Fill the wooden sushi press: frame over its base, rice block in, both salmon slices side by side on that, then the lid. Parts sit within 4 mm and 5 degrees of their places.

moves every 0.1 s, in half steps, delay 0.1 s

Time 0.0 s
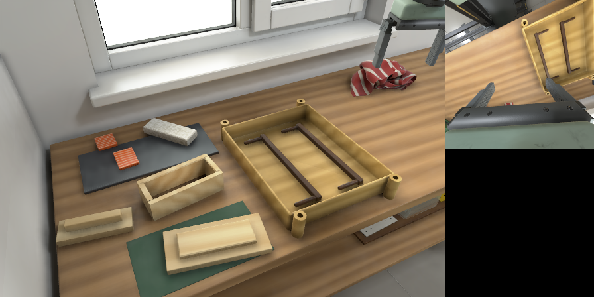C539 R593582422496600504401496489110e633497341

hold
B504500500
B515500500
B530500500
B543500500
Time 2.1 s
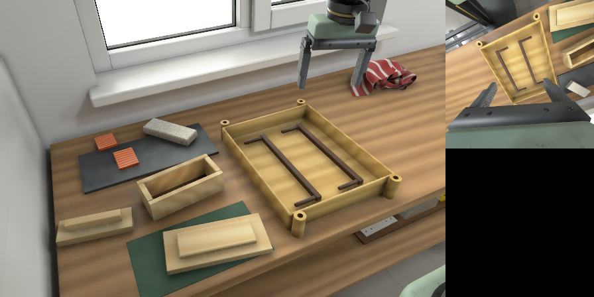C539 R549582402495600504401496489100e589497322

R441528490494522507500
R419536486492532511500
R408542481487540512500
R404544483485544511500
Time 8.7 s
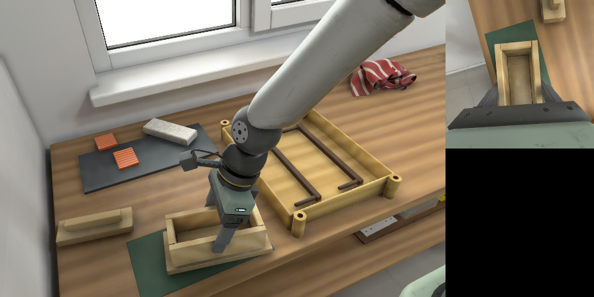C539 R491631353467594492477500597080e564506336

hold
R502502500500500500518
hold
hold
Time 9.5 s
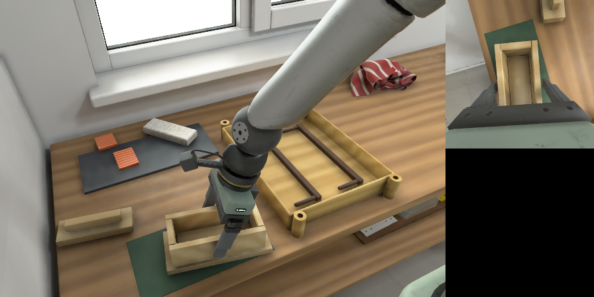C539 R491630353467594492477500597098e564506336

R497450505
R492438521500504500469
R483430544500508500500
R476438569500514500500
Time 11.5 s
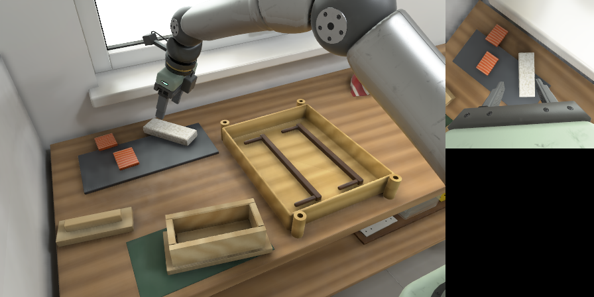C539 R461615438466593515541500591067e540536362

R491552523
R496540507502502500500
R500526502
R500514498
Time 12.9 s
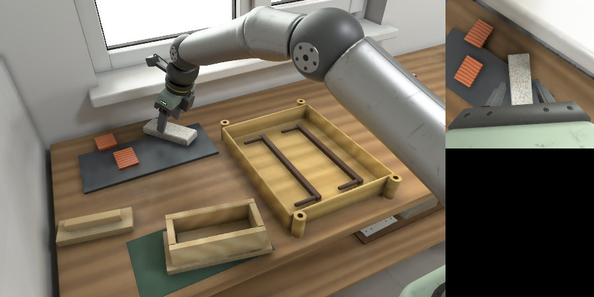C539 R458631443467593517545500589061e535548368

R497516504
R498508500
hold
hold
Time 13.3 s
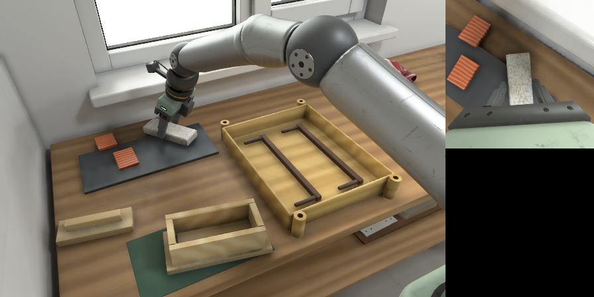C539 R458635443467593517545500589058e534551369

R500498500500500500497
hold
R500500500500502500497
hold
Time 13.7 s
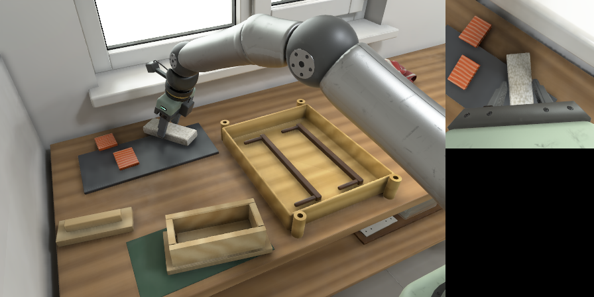C539 R458634443467593517545500589052e534550369

R500500500500500500497
hold
hold
R500492500500500500497
R500478498
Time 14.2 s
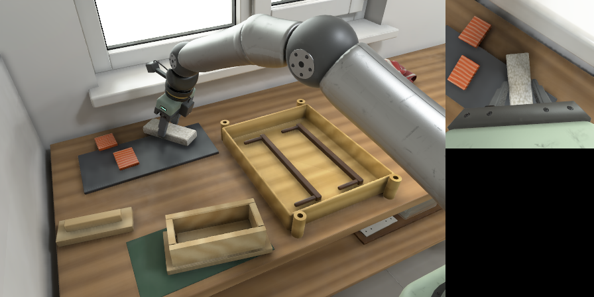C539 R458634443467593517546500589050e534550369

R504460489
R511448474500496500500
R521444447500490500500
R530452424500484500500
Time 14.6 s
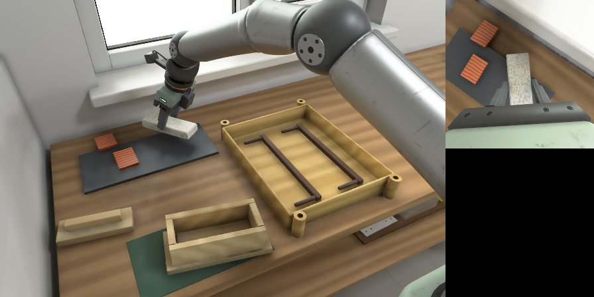C539 R459625439467593516544500590050e536544366

R533466409500478500500
R536478405500476500500
R536484403500476500500
R536486403498476500500
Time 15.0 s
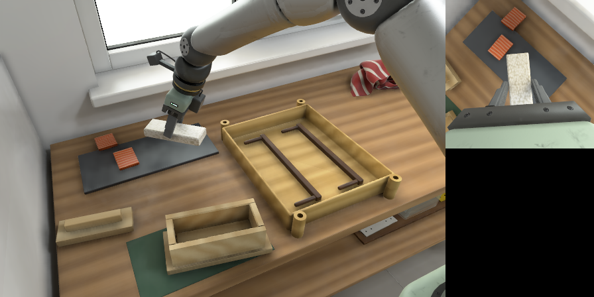C539 R467619419464593511529499596050e545526357

R538490404498476500500
R538492404500476500500
R536490403500476500500
R536490403498476500500
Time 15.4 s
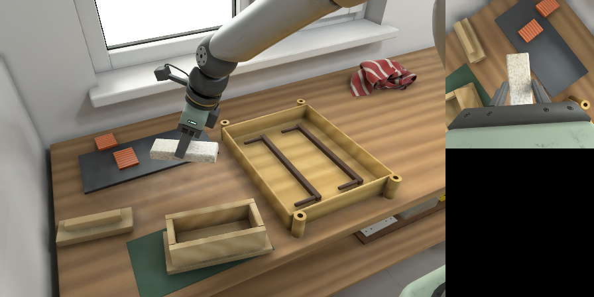C539 R475617397462592505510499599050e555515348

R538490402498476500500
R538492404500476498500
R536492403500476498500
R536494405498478500500
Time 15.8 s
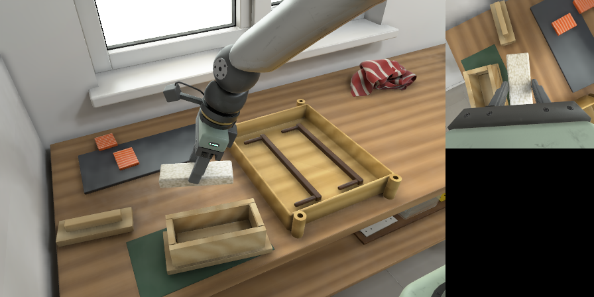C539 R483615375463593498492499600050e564506339

R534496413498480500500
R530498422500484500500
R522504439500490500500
R517512456
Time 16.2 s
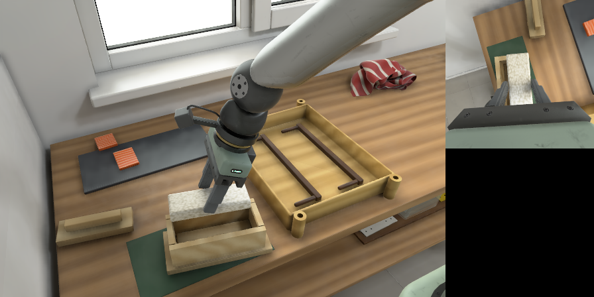C539 R490614357463593493479499598050e571502330

R509516477498498500500e503500505
R503514495
R502508502
hold
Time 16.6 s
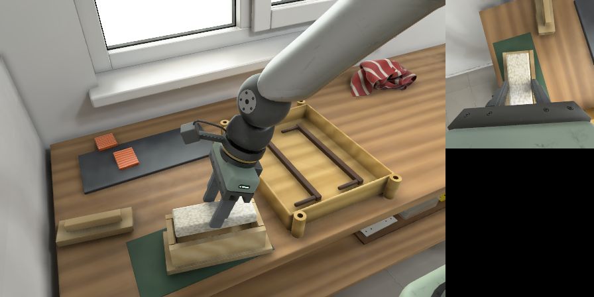C539 R491618353463593492477500597050e573501329

hold
hold
R500508502
R500516502
R500520502
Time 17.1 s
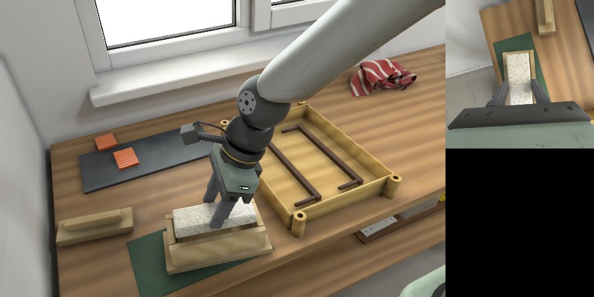C539 R491618353463593491477500597050e572501330

R500520500
R500516500
R500510500
hold
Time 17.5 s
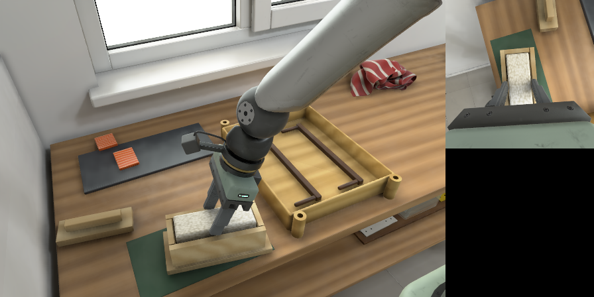C539 R491623353463593491477500597050e570503333

R500502500500500500517
hold
hold
hold
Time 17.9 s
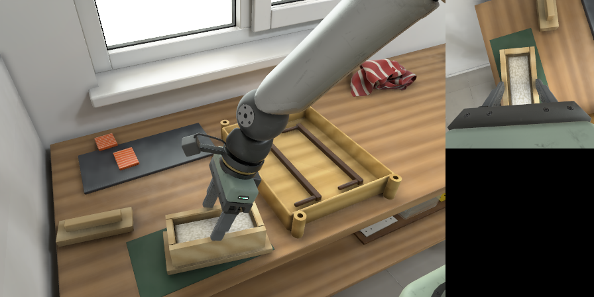C539 R491623353463593491477500597067e569503333

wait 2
R498492502
R493484507500502500497
R479480522500506500500
R461482541500514500500
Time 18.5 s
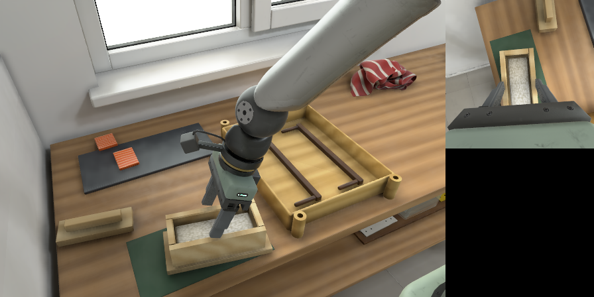C539 R491622354463593492478500598064e570503332

R443486558498528500500
R433490568498540500500
R430494576500548502500
R429498578502550502500
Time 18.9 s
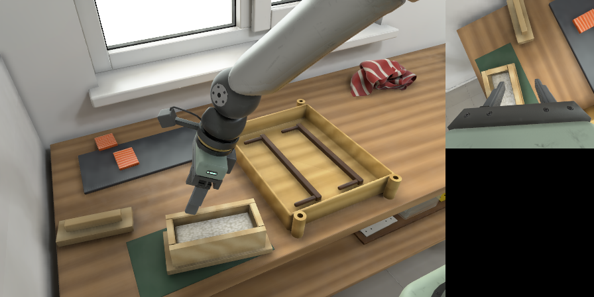C539 R479618366463593498498501600064e563506335

R429500578502550500500
R429500578502550500500
R429500578504548501500
R429500578504548499500
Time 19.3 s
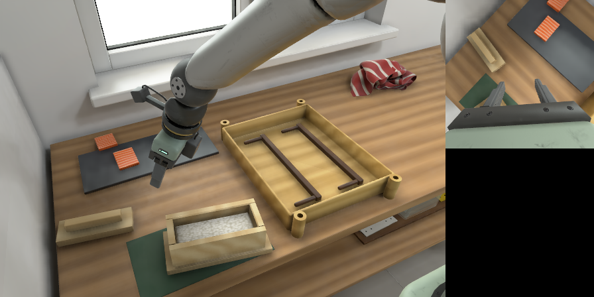C539 R464618383464593513535501594064e548513335

R430500576504550499500
R432504576502550500500
R432508576502550502500
R434514574502548502500
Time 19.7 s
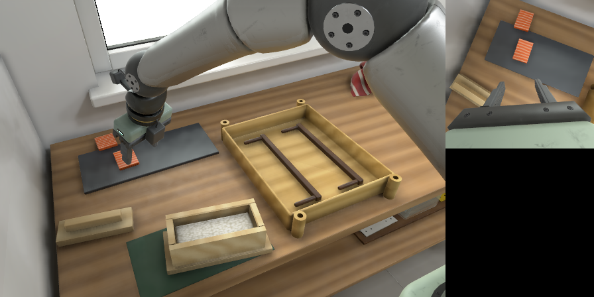C539 R449618400473592526567499574064e530526334

R442524564500542502500
R452534554500534502500
R468540536502520502500
R482540519502508502500
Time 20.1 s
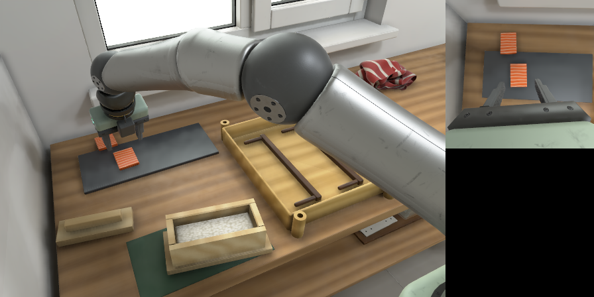C539 R436623414482592534587499549064e516548340

R493530507
R498520502500500502500
hold
R500502500500500500500
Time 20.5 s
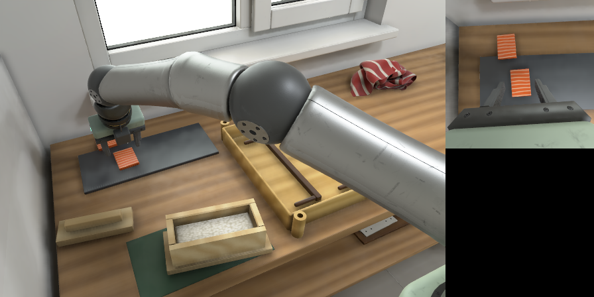C539 R434630417482592535589500546064e513554342

R500500500
hold
hold
hold
R498508502500500500497
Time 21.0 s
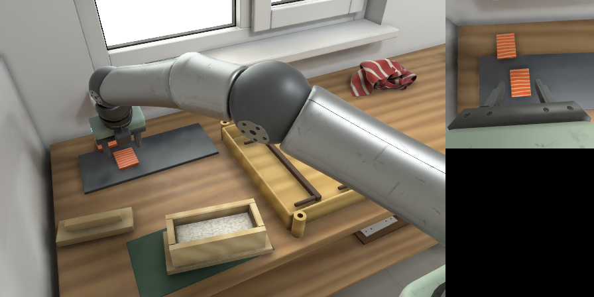C539 R434630417482592535589500546064e513554342

R497518504500500500496
R497530505500500500497
R497532505
R499526506
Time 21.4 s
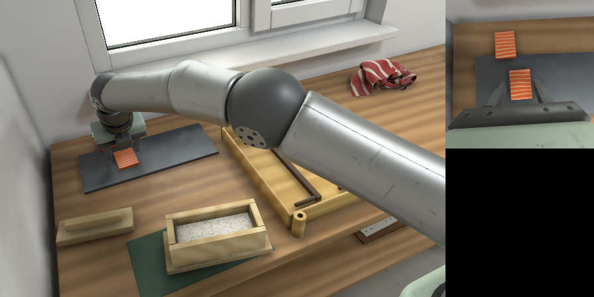C539 R433635418482592535589500546058e512557343

R499516504500500500497
R500506502
R500502500500500500497
hold
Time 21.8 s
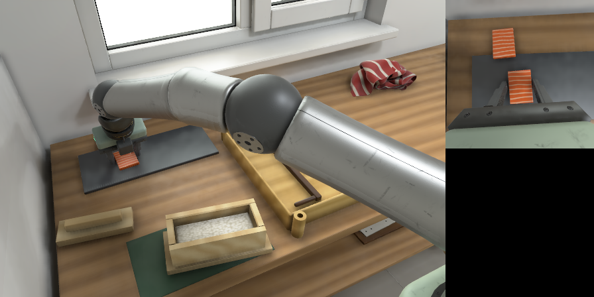C539 R433638418482592535589500546052e512560344

R500500500500500500497
hold
R500498500
R500490500
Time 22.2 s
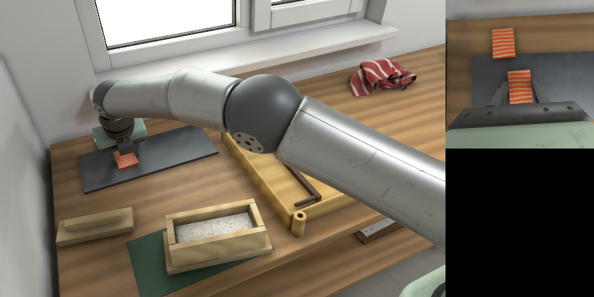C539 R433638418482592535589500546049e512560344

R500480500500500500497
R507462495500500500496
R515446487500496500509
R533440468500484500497
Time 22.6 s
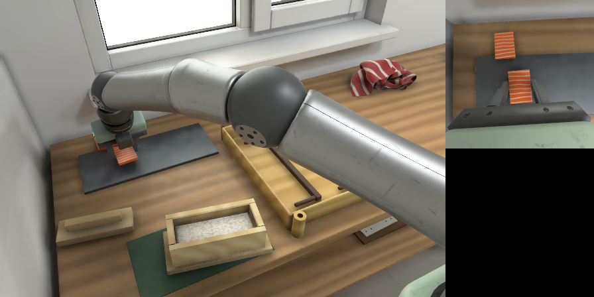C539 R434632417482592535589500546047e513557343

R553448451500470500496
R565460440500462500509
R571474433500456498500
R573486431498454498497
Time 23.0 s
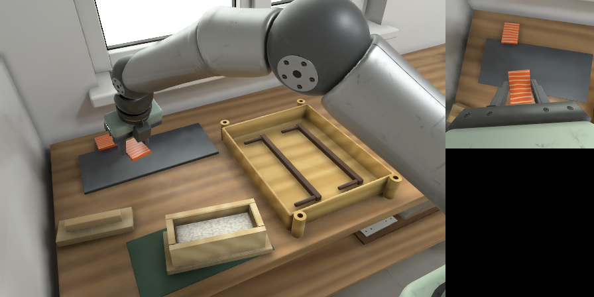C539 R446622406474592530575500566047e523535337

R573490431498456500509
R573494431498456500500
R575494430498454498500
R575494430498454498500
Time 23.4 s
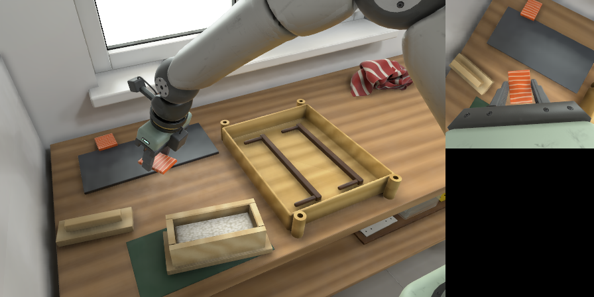C539 R462619391465592519548500588048e541517335

R575494430498454500500
R575496430500454500500
R577496430500454500500
R575496430498456498500
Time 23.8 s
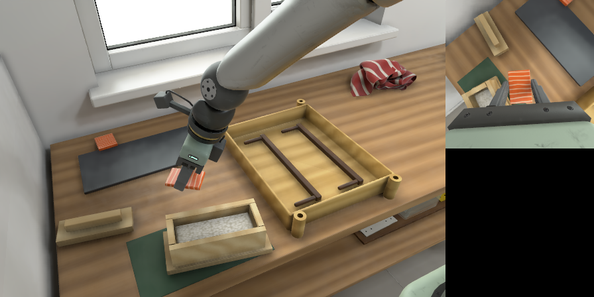C539 R478618375461592507515499599048e559507335

R575498432498456498500
R570500437498460500500
R562502445498470500500
R547508459498482500500
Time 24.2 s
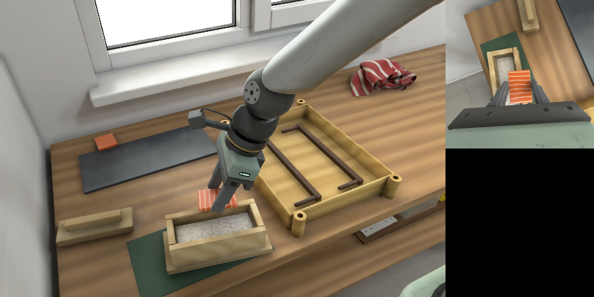C539 R494618360461592494484499599048e573502332

R532516472498492500500
R515518487
R505516497
R500508500
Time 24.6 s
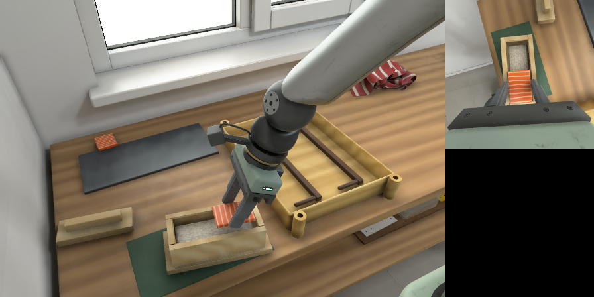C539 R500621355462592491478500598048e576500329

hold
hold
R500504500
R500508500500498500500
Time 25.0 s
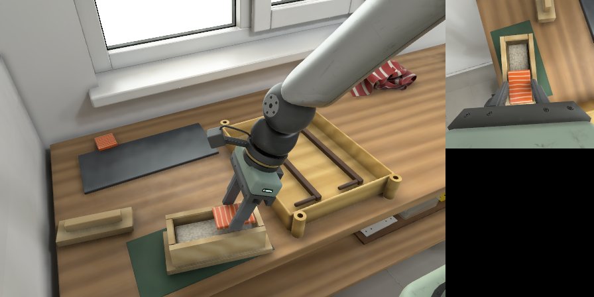C539 R500621355462592491478500598048e576501330

R500508500
R500506502
hold
R500502500500500500517
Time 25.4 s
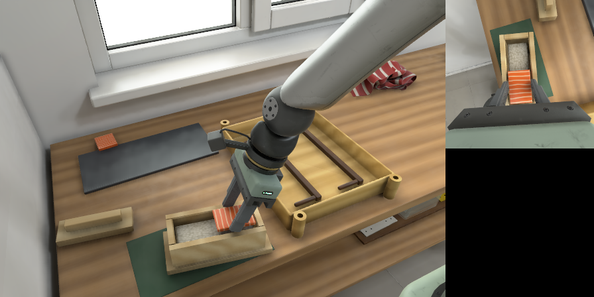C539 R500623355462592491477500597048e575501332

hold
hold
hold
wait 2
R498490502
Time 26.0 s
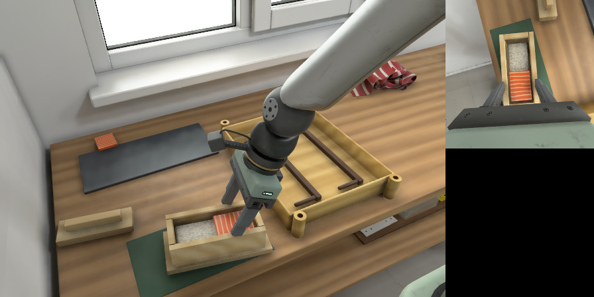C539 R500623355462592491477500597065e575501332

R493480505
R478474518504496501500
R458474536509490504500
R438480555523478509500
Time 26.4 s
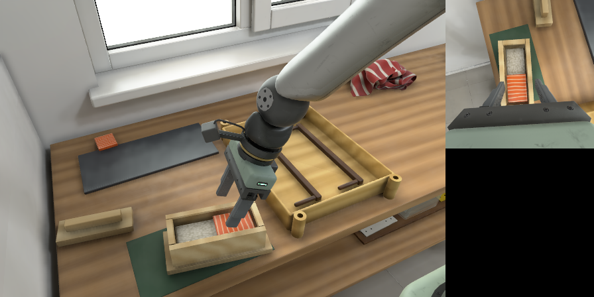C539 R497619358461592492475498597065e575501330

R423486568534466511500
R418492573543460509500
R417496575548458506500
R418496573549460502500
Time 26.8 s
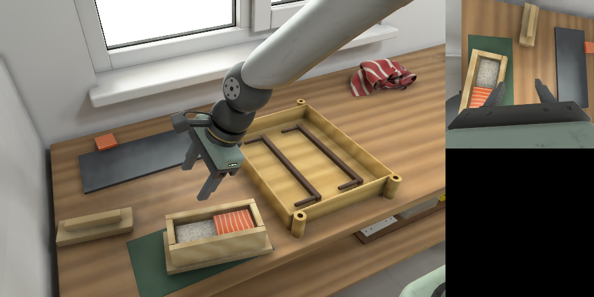C539 R480616373456590506452471583065e568504337

R419498576550460496500
R419498576551460492500
R420498574549462488500
R422498574548462483500
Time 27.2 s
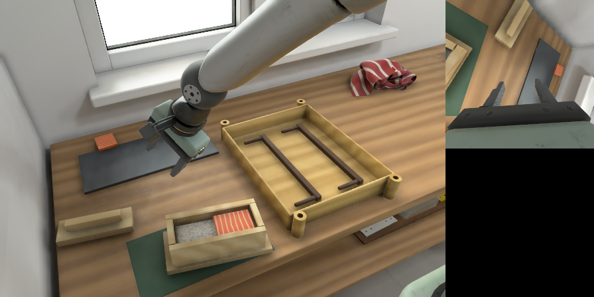C539 R462616390455586525429449549065e555511340

R422498574549462479500
R421500576548462477500
R420500574544462474500
R420500574542462472500
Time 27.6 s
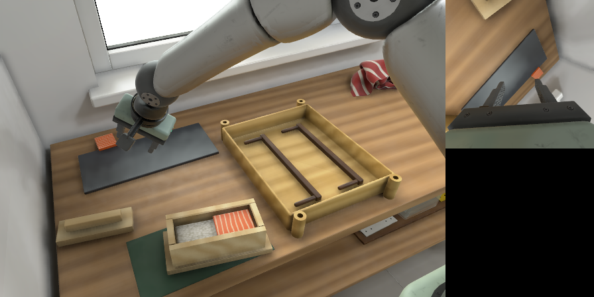C539 R445615406460582542412453507065e538521340

R422502574541462469500
R422508572539462467500
R424518572537462467500
R432530562532466472500
